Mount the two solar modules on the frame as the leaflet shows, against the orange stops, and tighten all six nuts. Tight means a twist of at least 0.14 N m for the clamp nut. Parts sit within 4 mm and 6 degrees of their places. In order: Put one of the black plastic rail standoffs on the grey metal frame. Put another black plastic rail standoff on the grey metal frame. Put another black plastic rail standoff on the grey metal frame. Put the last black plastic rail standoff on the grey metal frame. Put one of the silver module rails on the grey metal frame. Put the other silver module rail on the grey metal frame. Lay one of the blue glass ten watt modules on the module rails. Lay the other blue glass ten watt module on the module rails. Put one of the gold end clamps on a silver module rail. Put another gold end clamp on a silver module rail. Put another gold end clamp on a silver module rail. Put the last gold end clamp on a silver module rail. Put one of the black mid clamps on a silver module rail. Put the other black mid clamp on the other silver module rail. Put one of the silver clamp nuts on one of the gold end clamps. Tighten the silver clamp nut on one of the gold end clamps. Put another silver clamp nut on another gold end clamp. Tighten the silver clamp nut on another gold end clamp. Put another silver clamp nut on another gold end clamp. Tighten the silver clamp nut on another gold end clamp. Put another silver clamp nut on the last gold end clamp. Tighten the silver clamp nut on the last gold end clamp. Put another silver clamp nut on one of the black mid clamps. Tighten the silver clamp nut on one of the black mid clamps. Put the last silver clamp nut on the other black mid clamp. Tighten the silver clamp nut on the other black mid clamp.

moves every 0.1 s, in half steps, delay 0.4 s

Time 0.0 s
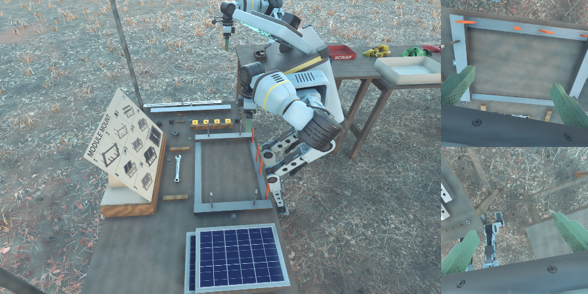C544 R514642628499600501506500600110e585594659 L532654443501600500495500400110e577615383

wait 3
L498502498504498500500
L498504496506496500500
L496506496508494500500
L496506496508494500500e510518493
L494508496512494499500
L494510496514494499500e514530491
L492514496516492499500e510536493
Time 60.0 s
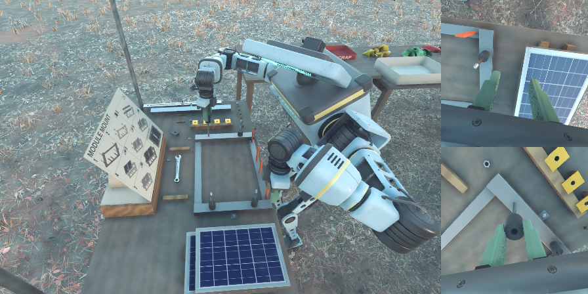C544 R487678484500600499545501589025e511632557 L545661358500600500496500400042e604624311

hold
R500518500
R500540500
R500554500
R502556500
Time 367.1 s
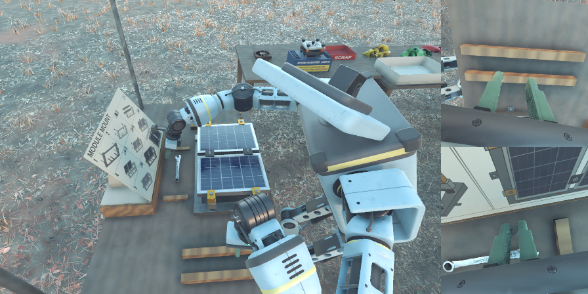C544 R437702446467594497491500600012e528638471 L521670314500600500401500510034e558641251

R579464475500470498500
R588478471498468498500
R592484469498466498500
R592484469500466500500e535482550 Le500498500
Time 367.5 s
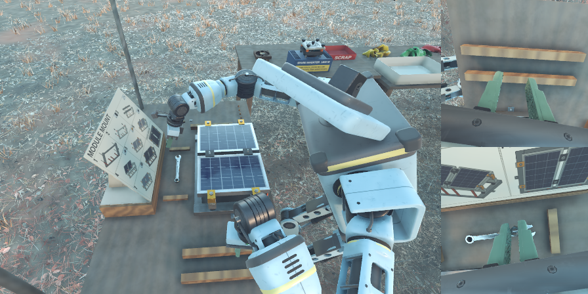C544 R444683444467594494482500598012e531626480 L521670314500600500401500510034e558641251

R594486468500466500500e533484544
R594486470500464498500e530486538
R591486473500466498500e528488532
R581488473500470498500
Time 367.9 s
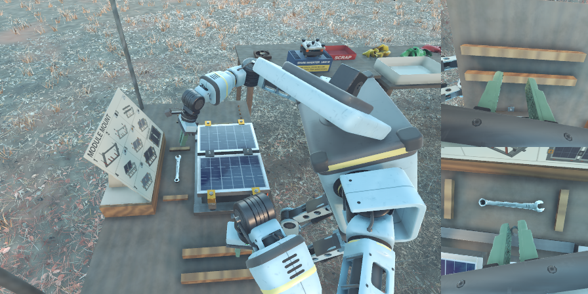C544 R462677438469594487460500592012e538621493 L521670314500600500401500510034e559640251

R555506481500480498500
R525514490498490498500
R508516498498496498500
hold
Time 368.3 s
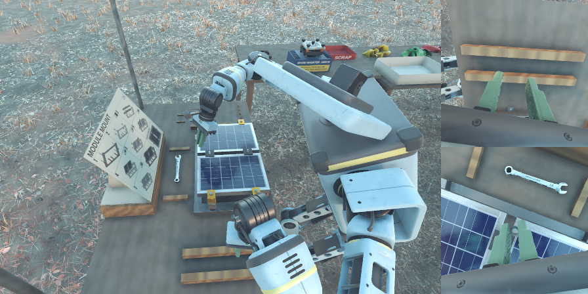C544 R481673432473594480439499579012e545617502 L521670314500600500401500510034e559640251

hold
hold
R500506500
R500510500
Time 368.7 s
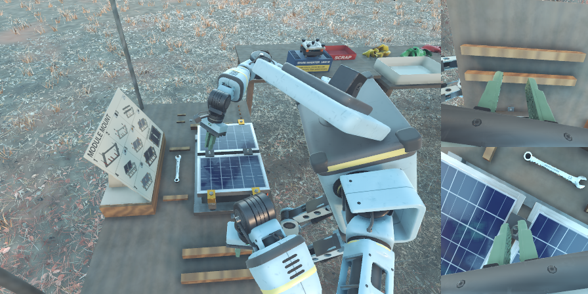C544 R489675429476594477431500572012e547618504 L521670314500600500401500510034e558640251

R500512500502500500500
R500510500
R500510500
R500512500500500502500
R500512500
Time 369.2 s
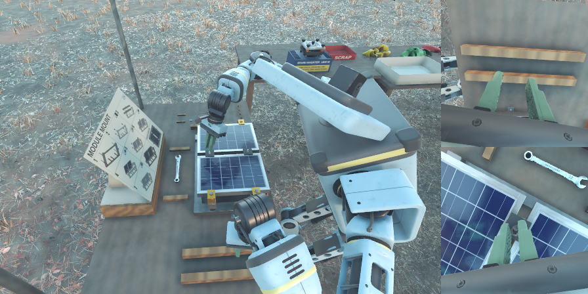C544 R489676429476594477431500572012e547619504 L521670314500600500401500510034e558640251

R500510500
R500510500
R500512500
R500512500
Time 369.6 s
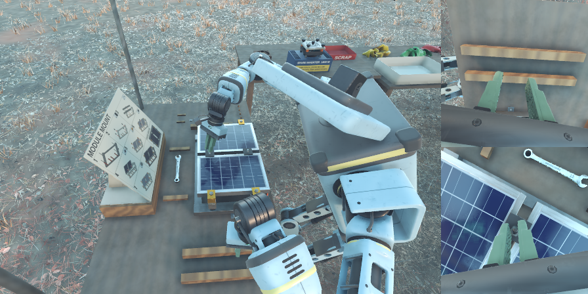C544 R489679429476594478431499572012e546620504 L521670314500600500401500510034e558640251

R500512500
R500500500
hold
hold
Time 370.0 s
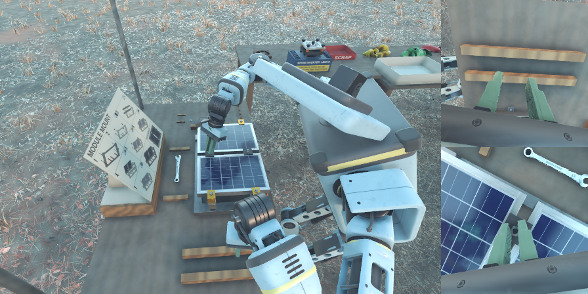C544 R489681429475594478431499572012e546621504 L521670314500600500401500510034e558640251

hold
hold
hold
R500500500500500500510
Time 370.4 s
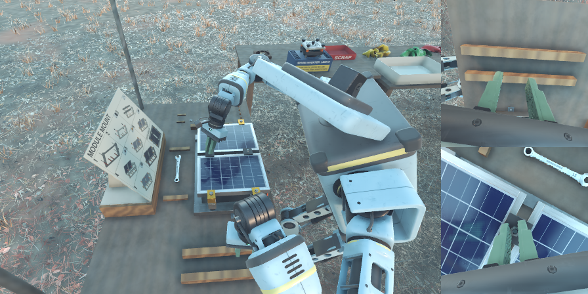C544 R489682429475594478431499572012e546621504 L521670314500600500401500510034e558640251

R500500500500500500509
hold
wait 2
R500502500508500492500
R502504502517500483500
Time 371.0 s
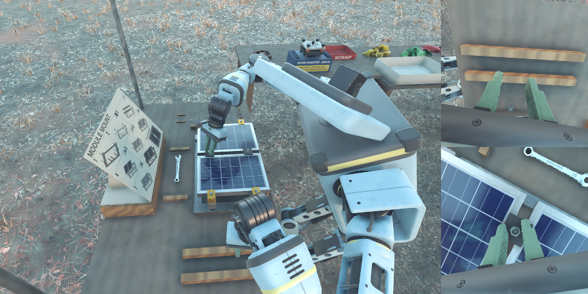C544 R489682429475594478431499572021e546621504 L521670314500600500401500510034e558640251

R502504502521500479500
R502504502521500477500
R502502502521500479500
R504502502519500481500
R502502502513500487500
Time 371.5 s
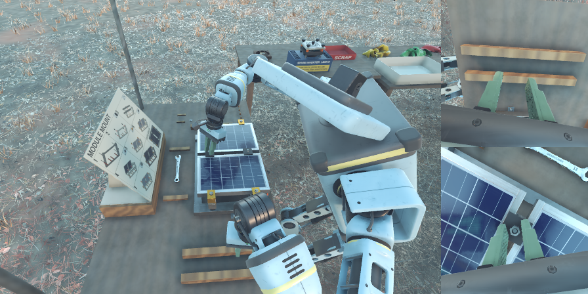C544 R490682429483597485431499572021e544620501 L521670314500600500401500510034e558640251

hold
R500500502
hold
R500500500500502500486
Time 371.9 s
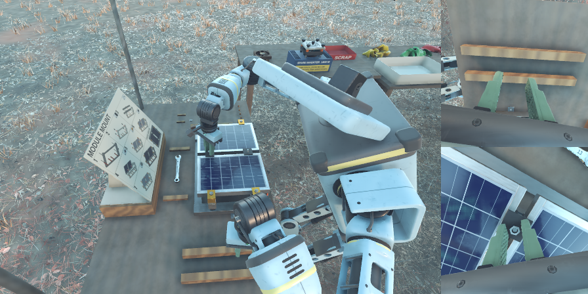C544 R490683430498600499431500572021e538618492 L521670314500600500401500510034e558640251

R500500500500534500500e502492500
R500500500500574500500
R500500500500594500500
R500500500500598500500e502486496
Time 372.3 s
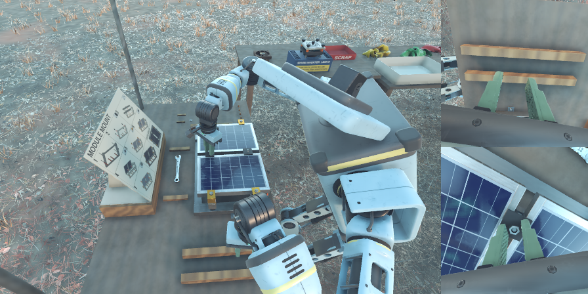C544 R490683430499600500431499573018e537618490 L521670314500600500401500510034e558640251

R500500500500600500500
R500500500500600502500
R500500500500600500500e502486496
R500500500500602500500
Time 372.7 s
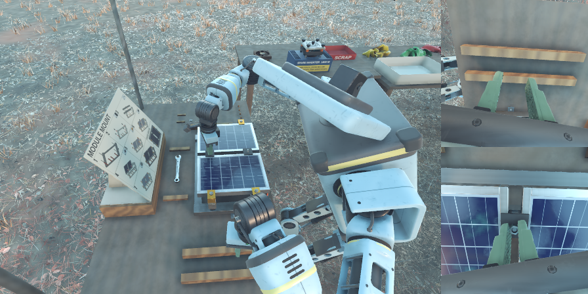C544 R490683430500600500478500597012e537617490 L521670314500600500401500510034e559640251

R500500500500602500500
R500500500500600502500e502484494
R500500500500600500500
R500500500500600500500
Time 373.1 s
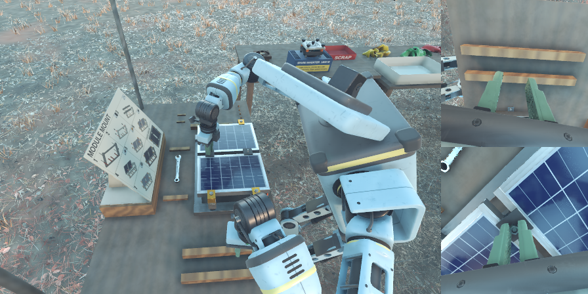C544 R490683430500600500549500587012e538614489 L521670314500600500401500510034e558640251

R500500500500600500500e502482492
R498500500500598502500
R498500500502568500500
R498500500500528500500
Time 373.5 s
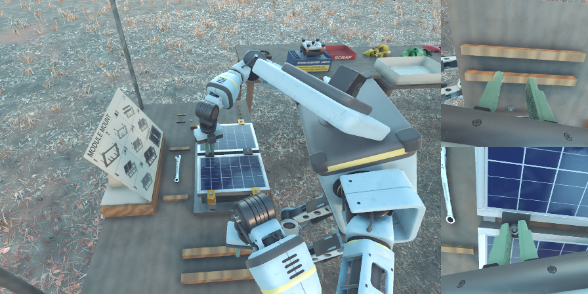C544 R490683430500600500595500530012e538611488 L521670314500600500401500510034e558640251

hold
hold
R500500500502452500510
R500500500500406500509e498514506
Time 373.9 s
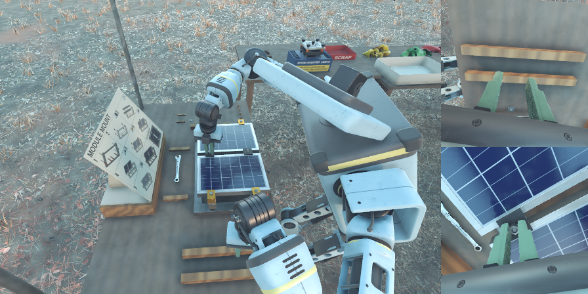C544 R490683430500600500596500474012e538608487 L521670314500600500401500510034e558640251

R500500500500388500500
R500500500500388500500e498512504
R500500500500388500500
R500500500500388500500
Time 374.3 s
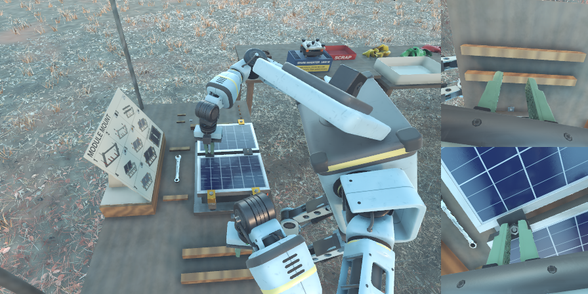C544 R490683430500600500600500496020e538609487 L521670314500600500401500510034e558640251

R500502500500386500500e498516506
R500502500500386500500
R500500500500388500500e498510502
R500500500500388498500
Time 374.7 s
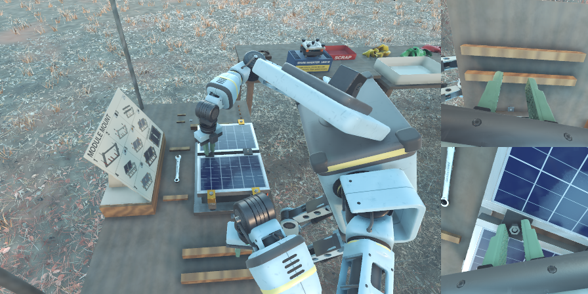C544 R490683430499600500571501570021e538612488 L521670314500600500401500510034e558640251

R500500500500386500500
R500500500500386500500e498512502
R500500500500386500500
R500498498500388500500e498508500
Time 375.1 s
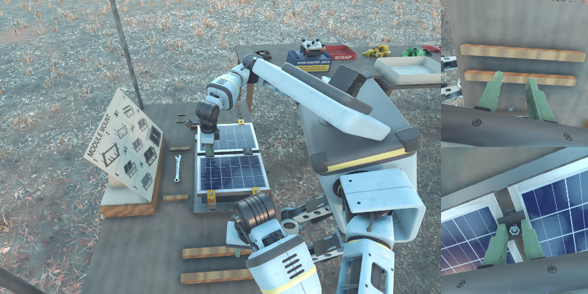C544 R490683430499600500495500600021e538615490 L521670314500600500401500510034e558640251

R500500500500388500500
R500502500500386500500e498508500
R500502500500388500500
R500500500500388500500
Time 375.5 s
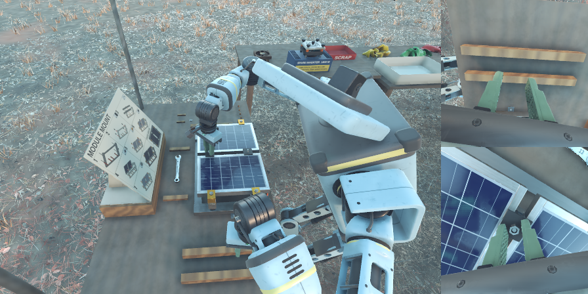C544 R490683430499600500423500563021e537618490 L521670314500600500401500510034e558641251

R500500500502388500500e500506502
R500500500500386500500
R500498500500386500500e500506502
R500500500500388500500
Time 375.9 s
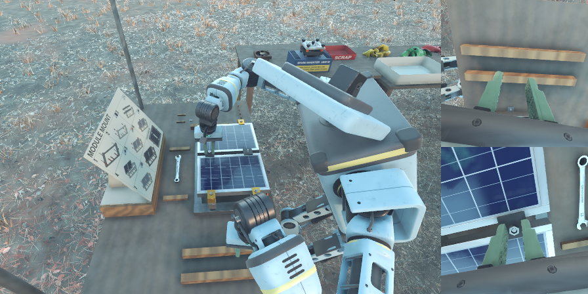C544 R490683430499600500401499485021e537620491 L521670314500600500401500510034e558640251

R500500500500388500500e498504498
R500502500500388500500
R500500500500386500500
R500500500500402500486e500508502
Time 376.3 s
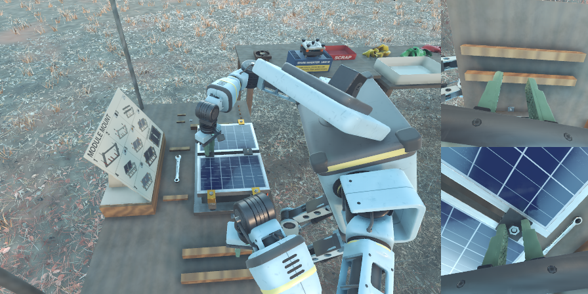C544 R490683430499600500445500417021e537623491 L521670314500600500401500510034e558640251

R500500500500480500500
R500500500500562500500e500492498
R500500500500604500500
R500500500500612500500e500492498
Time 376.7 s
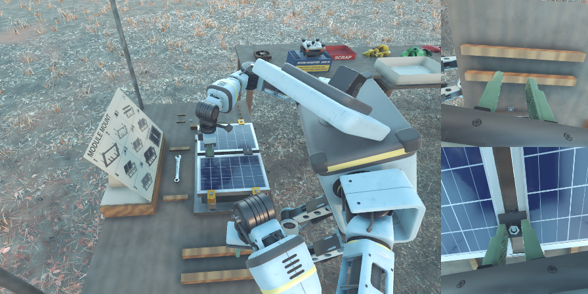C544 R490683430499600500523500403020e537624491 L521670314500600500401500510034e558640251

R500500498500612500500
R500500498500614500500e500486496
R500500498500614500500
R500500498500614500500
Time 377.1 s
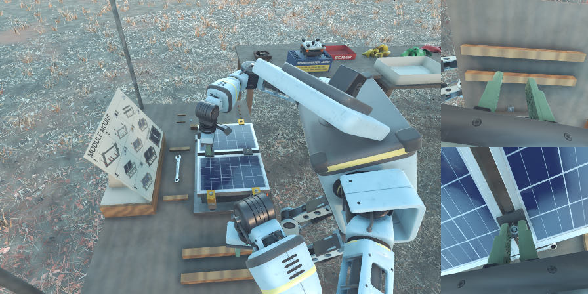C544 R490683430499600500480500402012e537624491 L521670314500600500401500510034e558640251

R500500498500614500500e500492498
R500500498500614502500
R500500498500612502500e500490498
R500500498500612500500
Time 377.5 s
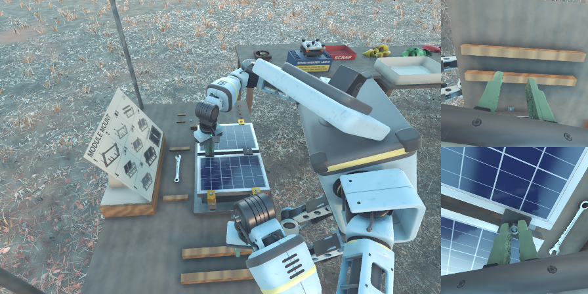C544 R490683430500600500414500449012e537622491 L521670314500600500401500510034e558640251

R500500498500612500500e502486496
R498500498500614500500
R498500498500614502500
R498500498500614502500e502484496
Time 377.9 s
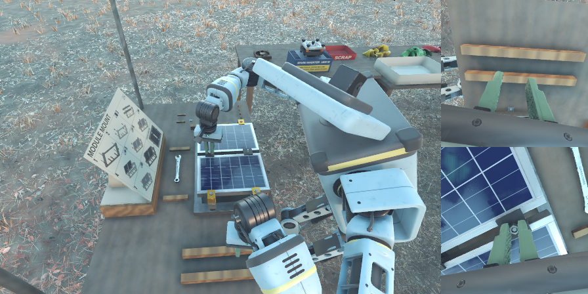C544 R490683430499600500405499530012e537620491 L521670314500600500401500510034e558640251

R498500498500612500500
R498500500500612500500
R498500500500614502500e502486496
R498500500500614502500
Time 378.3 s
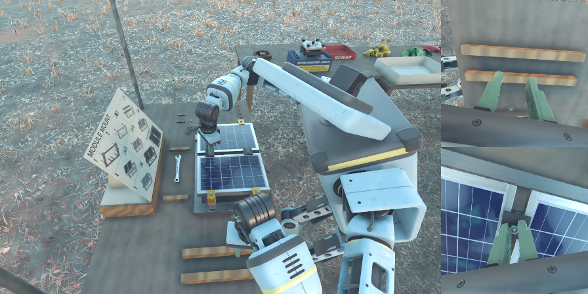C544 R490683430499600500458499591012e537618490 L521670314500600500401500510034e559640251

R498500500500612502500
R498500500500614500500e502480492
R498500500500612500500
R498500500502612502500
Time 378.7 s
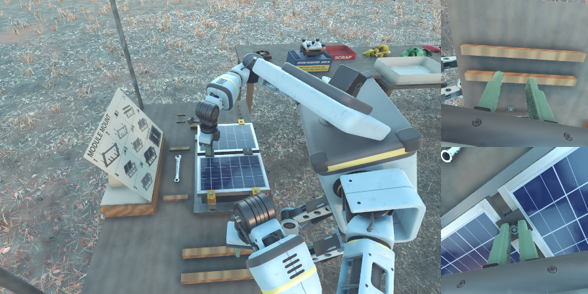C544 R491683430499600500539500592012e538615489 L521670314500600500401500510034e558640251

R498500502502612502500e502486494
R498500502500606500500
R498500502500568500500
hold
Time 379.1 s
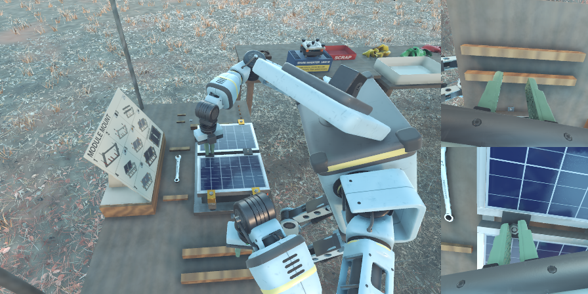C544 R490683430500600500594500533012e538611488 L521670314500600500401500510034e558640251

hold
hold
R500500502500454500510e500500500
R500500502500408500509
